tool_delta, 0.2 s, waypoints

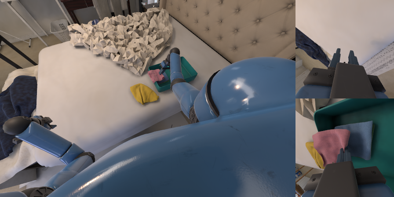R 123 705 653, -38 92 -6, 84 37 39, 3. L -612 628 151, -29 93 23, 67 37 -64, 28. Base. Camera 809, 0 88 48, 100 0 0

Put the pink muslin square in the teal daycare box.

R500516506497500500497 L500500500 B500500500
